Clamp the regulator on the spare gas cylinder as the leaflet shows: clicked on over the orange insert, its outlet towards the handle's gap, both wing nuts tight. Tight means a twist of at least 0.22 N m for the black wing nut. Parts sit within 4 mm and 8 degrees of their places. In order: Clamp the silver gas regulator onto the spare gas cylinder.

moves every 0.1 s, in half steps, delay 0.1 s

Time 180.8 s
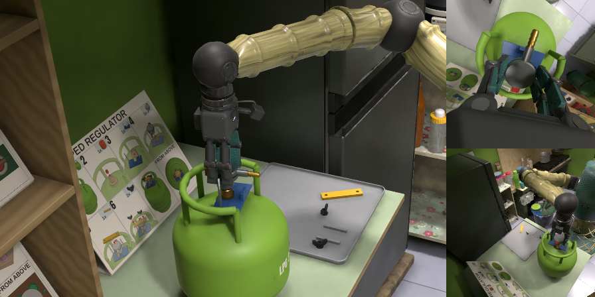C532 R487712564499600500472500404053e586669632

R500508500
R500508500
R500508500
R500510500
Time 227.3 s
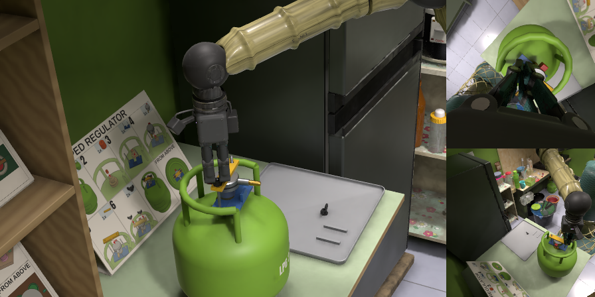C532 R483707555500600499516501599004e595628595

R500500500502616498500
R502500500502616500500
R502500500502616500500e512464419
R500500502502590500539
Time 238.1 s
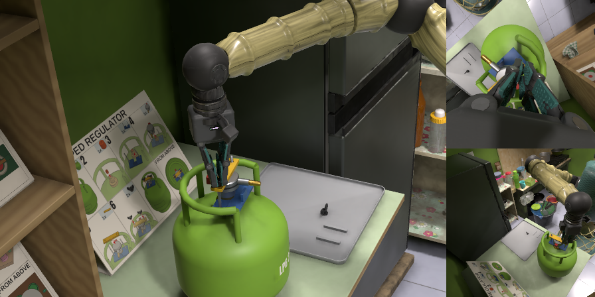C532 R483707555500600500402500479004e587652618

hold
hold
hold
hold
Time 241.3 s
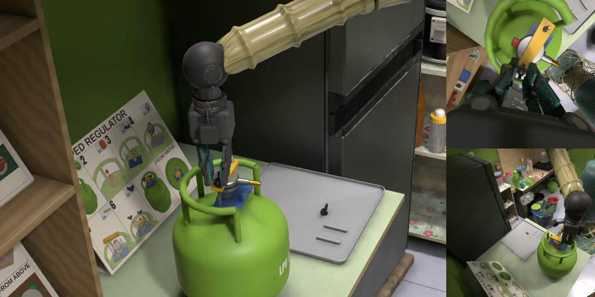C532 R483707555500600499599500487027e597625589

hold
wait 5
R500502498
hold
hold
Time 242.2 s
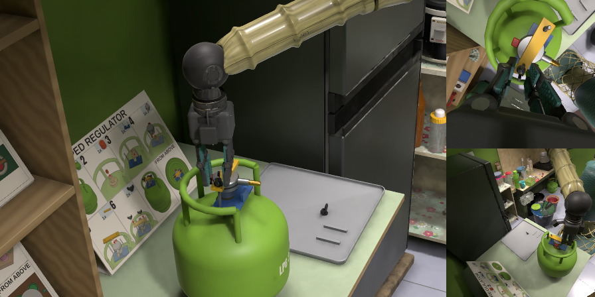C532 R483707555500600500599500487027e597625589

hold
R502486500e503502508
R504476504502496504500e510502523
R518480523507484514500e532502556
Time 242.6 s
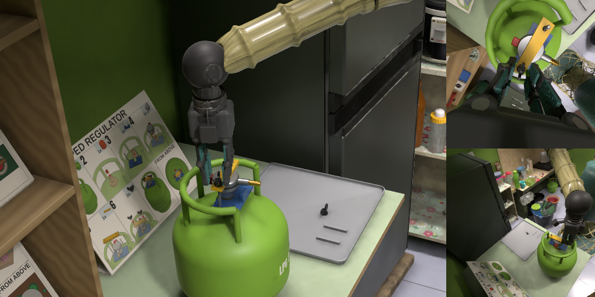C532 R483704555499600501599501488027e597625591

R533488546512470525500e565494576
R549494571519456537500
R562496584529444544500
R568498589537438545500
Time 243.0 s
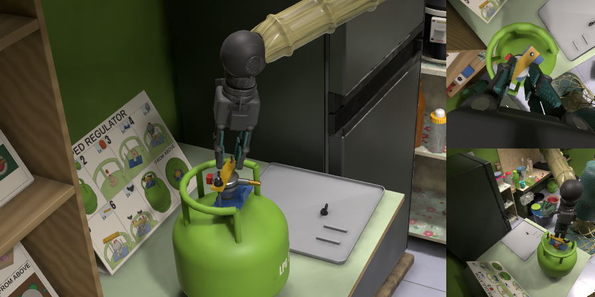C532 R493703569471595511594526522027e619622608

R571502593543438543500
R571512591546440533500
R568524585548442521500
R564538582549444507500
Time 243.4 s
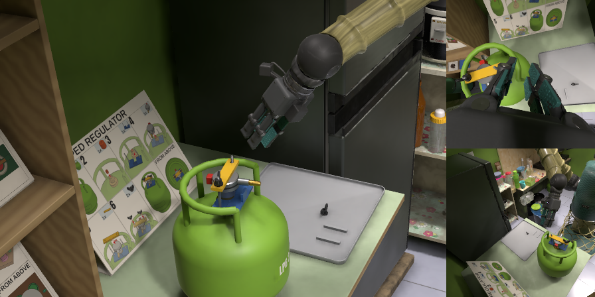C532 R508705590441578520564530571027e648622623

R562550582546446495500
R560562578543448483500
R559572574540448475500
R555576566534448468500
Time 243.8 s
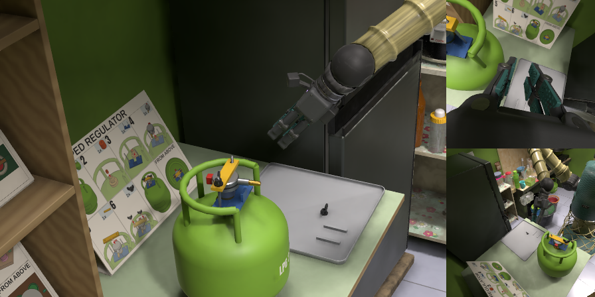C532 R522719607440577521529497596027e662632637

R550578561528448464500
R546582557521448460500
R544584555519446459500
R544584553515444457500
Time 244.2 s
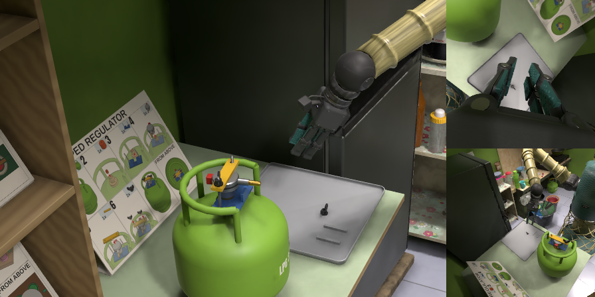C532 R532734619454587515491479597027e666641645

R546586553511442457500
R546586555507440459500
R546588557503438460500
R544590553499440462500
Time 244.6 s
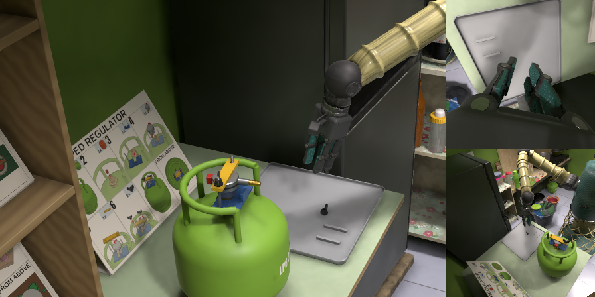C532 R542754632478597507443482580027e664654655

R537592547498446468500
R528584534496462476500
R517572517497478486500
R506552506500490494500
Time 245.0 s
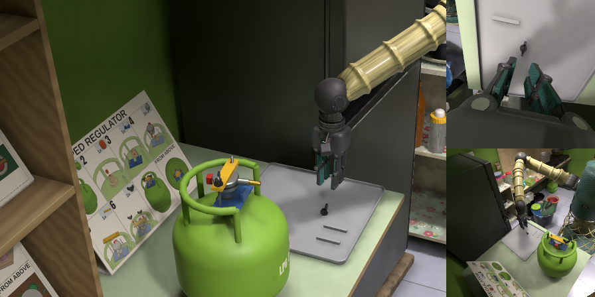C532 R550775641500600500416500554027e658667663

R502534502
R500516500
hold
R500500498
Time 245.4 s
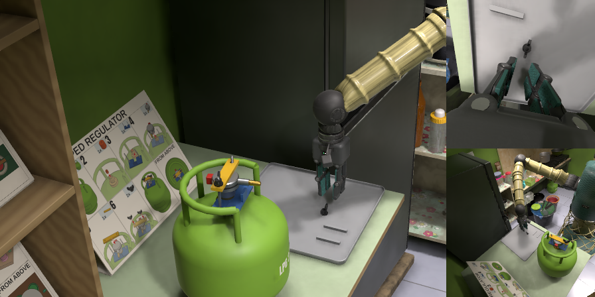C532 R550780642501600500415501553027e656669663

hold
hold
R495502492
R489508483
R480514469
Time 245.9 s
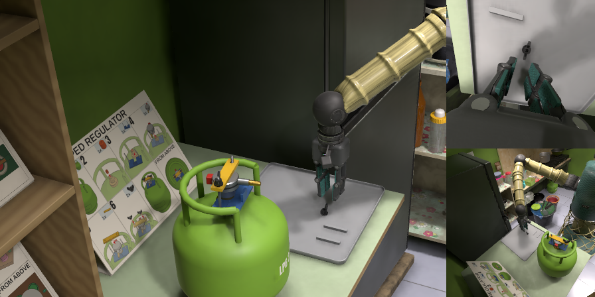C532 R549781640500600500415500553027e654669663

R471520460500500502500
R476522466
R489522481
R498516494
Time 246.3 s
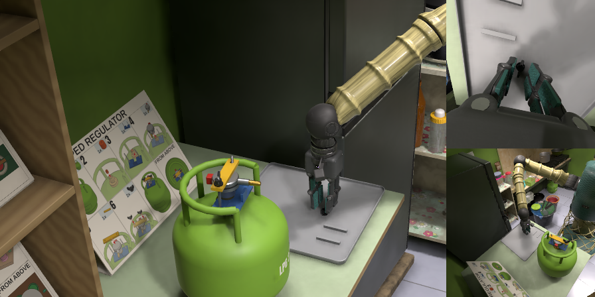C532 R544786633500600500415500553027e646668661

hold
hold
R500498498500500500473
hold
hold
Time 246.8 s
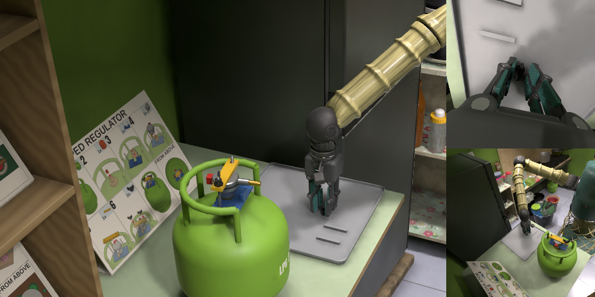C532 R544787633500600500415500553024e645669662

hold
hold
hold
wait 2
R500484500
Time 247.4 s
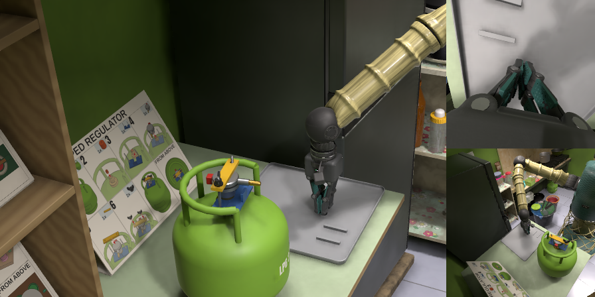C532 R544787633500600500415500553004e645669662

R498466498500498500500
R491438491500488500500
R483414483502478500500
R474396476502470500500
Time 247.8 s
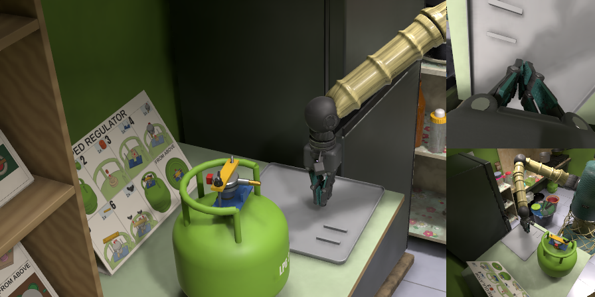C532 R543777632499600500412499548004e647666661

R470390472500464498500
R466388472500462498500
R466388472500462498500
R464388470500462500500
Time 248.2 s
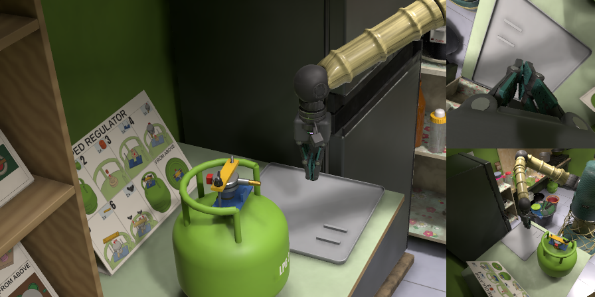C532 R536752626500600501403499522004e648659657

R460390467500460500500
R453396461500458500500
R447400456500458498500
R440408450500458498500
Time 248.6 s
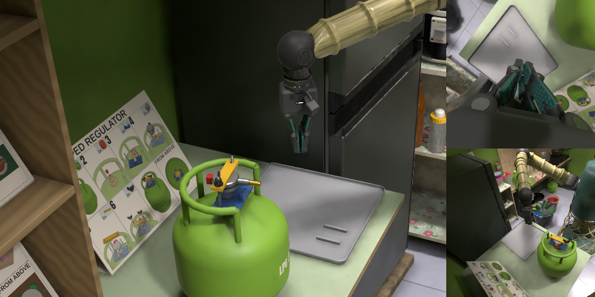C532 R525725617500600500401500487004e641651650

R434418443500458500500
R427428437500458500500
R421436433500458500500e420478449
R415448430500460500500e414482446
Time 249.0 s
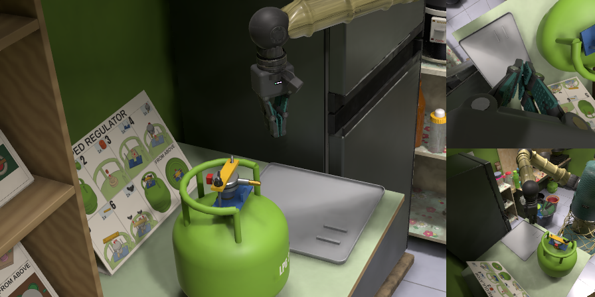C532 R510708603500600500410500456004e625646640

R413456426500462502500e412492446
R413462426500462502500e412498444
R417466430500464500500e416502444
R430474439500468500500e428504451
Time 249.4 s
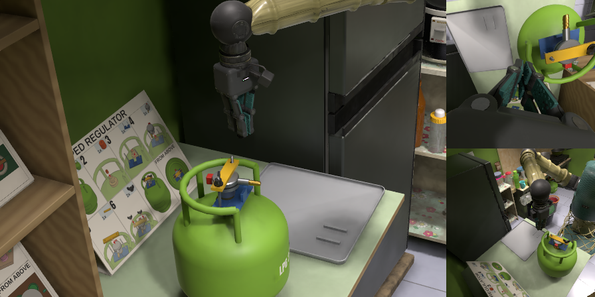C532 R494700589500600500424501435004e610644631

R444486452500476502500e445506460
R464502470500486502500e466508476
R481510485498492502500
R494508494
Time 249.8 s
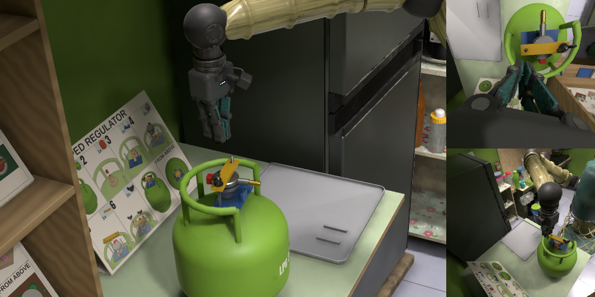C532 R483698580500600500436500424004e597646622

hold
hold
hold
R510502493
R519502487
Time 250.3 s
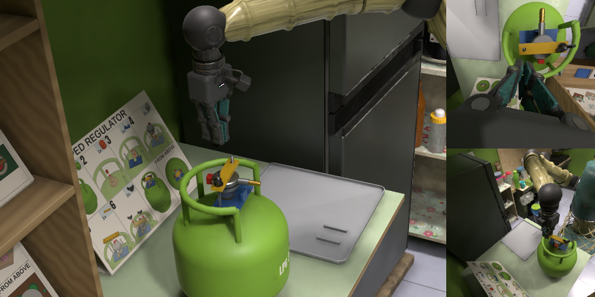C532 R483699580500600500436499423004e596646622

R531502478502500500500
R534504474
R525506480
R513508491
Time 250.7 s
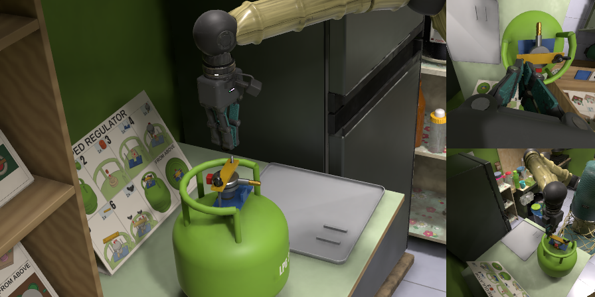C532 R489700575499600501436500423004e601644623

R504508498
hold
hold
hold
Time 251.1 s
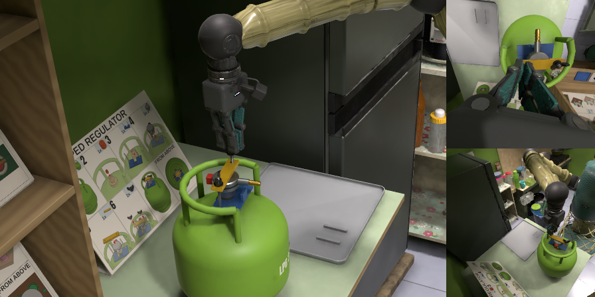C532 R490701575500600500436500423004e601644624

R500502500
R500504500
R500506498
R500508498
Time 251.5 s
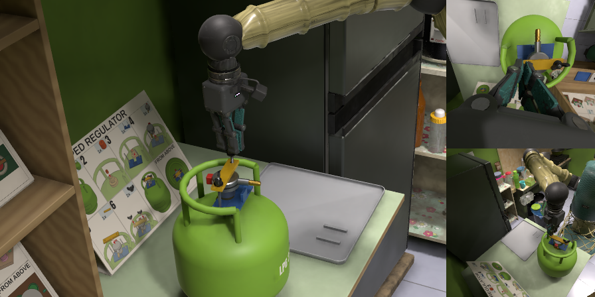C532 R490702575500600500436500423004e601645624

R500508500
R500508500
R502510498
R500514498
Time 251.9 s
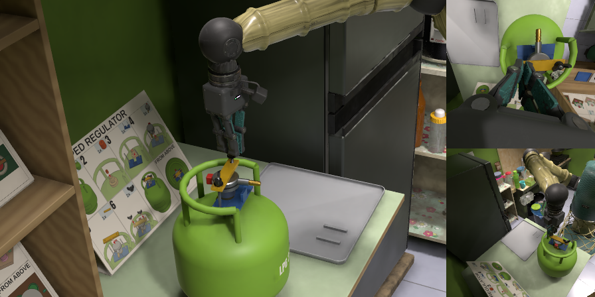C532 R490703575500600501436500423004e601645624

R498498498
hold
R502492498
hold
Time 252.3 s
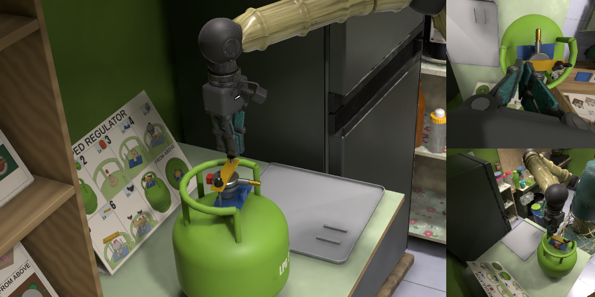C532 R490703575500600501436500423004e600645624

hold
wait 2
R500500498
R500502498
R500506498498498498500
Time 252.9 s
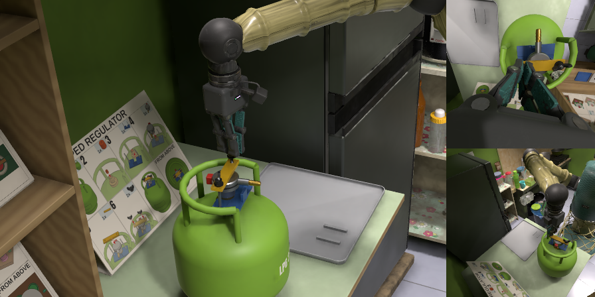C532 R490703575500600501436500423004e600645624

R500510498
R500510498
R500510498
R500510498
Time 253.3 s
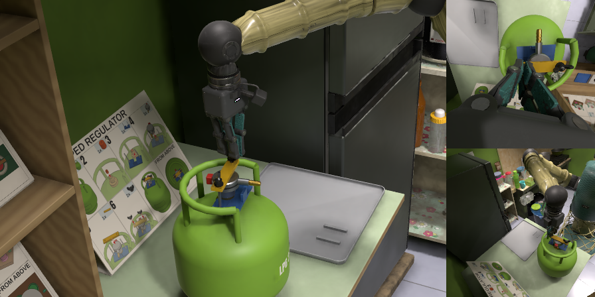C532 R490705575501600500437500423004e600646625

R500510498
R502508498
hold
hold
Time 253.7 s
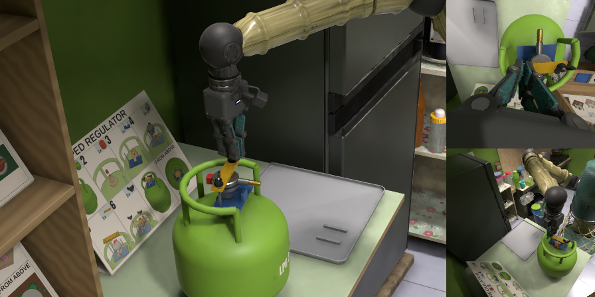C532 R490706575500600500437500423004e600646626

R500506498500546498500
R500504498500592498500
R500504498502608500500e513456461
R500504498502610500500
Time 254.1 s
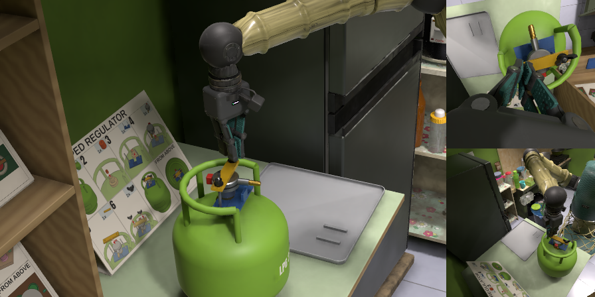C532 R490706575500600499414500448004e601643623

R498504498502610500500
R498504498502612498500e510452447
R498504500502614498500
R498504498504616498500
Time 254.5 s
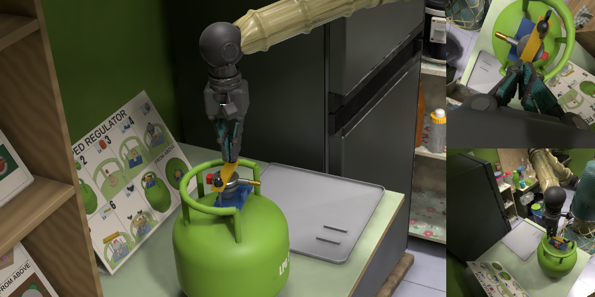C532 R490706575500600498408501540004e605631611

R500504498506614498500e507452429
R500504500506614498500
R500504498504614498500e503458422
R498504500502616498500
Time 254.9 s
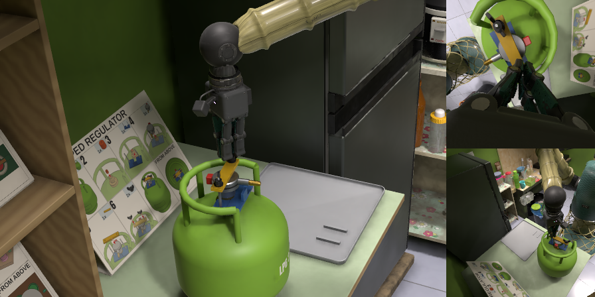C532 R490706575500600499471501596004e606622596

R498504500504616498500e498466414
R498504500504614498500
R498504500502608498500e496482440
R498504500502604500500e496492472
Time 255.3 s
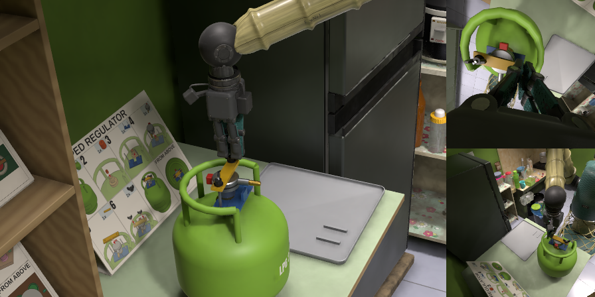C532 R490706575500600499546501589004e606617583

R498502500502600500500e497498492
R498500500502600498500e498500498
R498500500502586498539e498502498
R500500500502548500500
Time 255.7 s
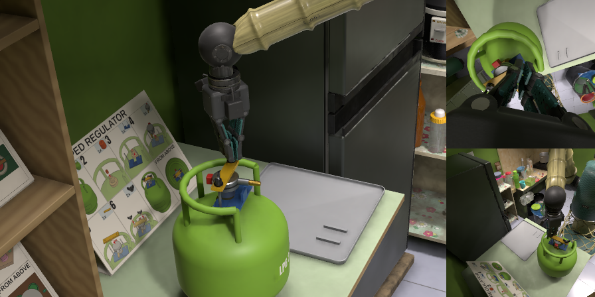C532 R490706575500600499597500523004e606616580

hold
hold
hold
hold
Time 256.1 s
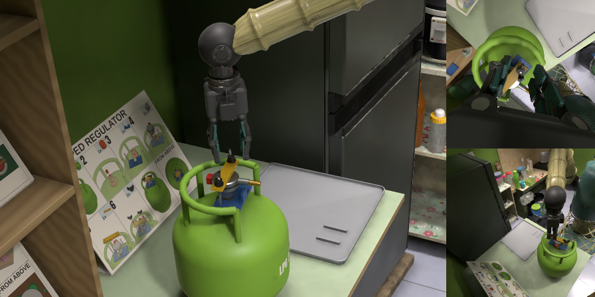C532 R490706575500600500599500510045e606616579

R500498500500486500500
R500498500500440500500
R500498500500400500500
R498498502498386500500
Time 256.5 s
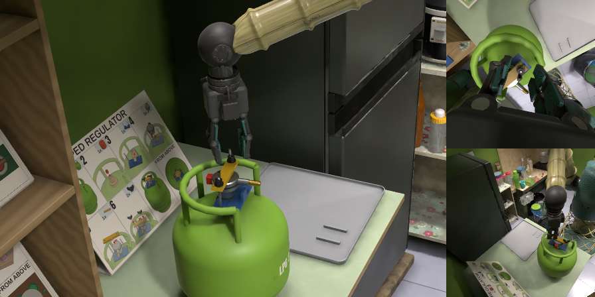C532 R490706575500600500592500540045e606619589

R500500500498384500500e495536579
R500500498498384500500
R500500496498384500500
R500500500498382500500e490544563
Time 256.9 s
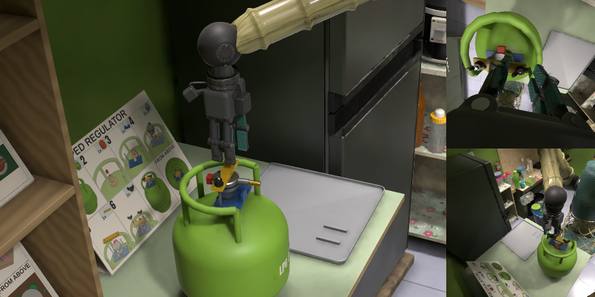C532 R490705575500600500537500593045e605625601

R500500502498384500500
R500500498498388500500
R500502498498390500500
R498502500500390500500e489540541
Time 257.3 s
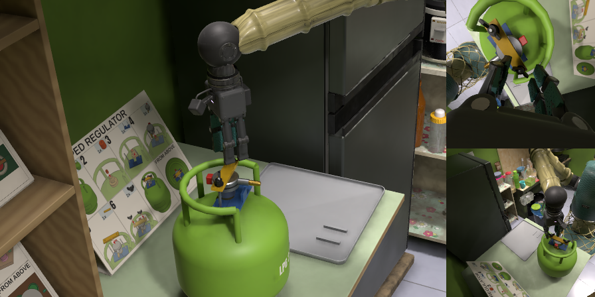C532 R490705575500600500442501582045e602638618

R500500500500388500484
R500498496498392500500
R500502498498398500460
R500502502500430500500
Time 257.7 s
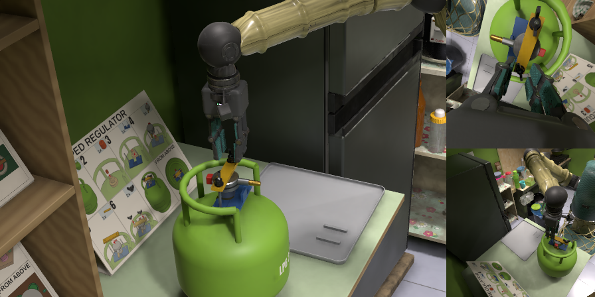C532 R490705575500600500402500521029e600645624

hold
R500498496500496500500
R500498498500504500500
R500498498500538498500e505482484
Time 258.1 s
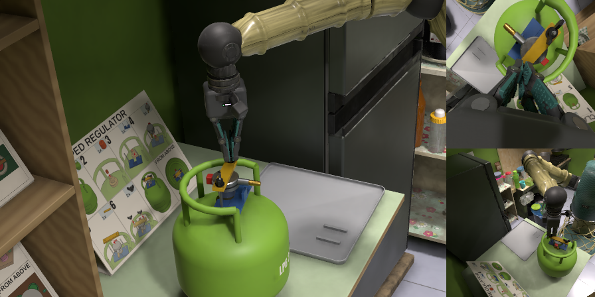C532 R490706575500600500401500490004e599648627

R500498498500580498500
R500498498502602500500
R500500498502608502500
R500500500500612500500e515454459
